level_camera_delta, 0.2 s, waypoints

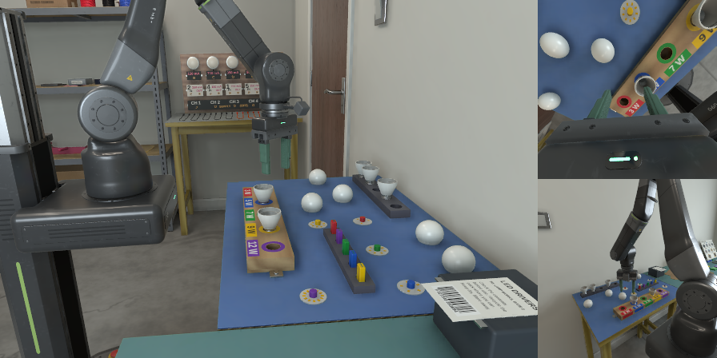R 11 240 911, 0 100 0, -69 0 -73, 58. Base. Camera 1148, -1 29 96, 100 2 0

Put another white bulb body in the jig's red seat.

R541498531500500500500 B500500500
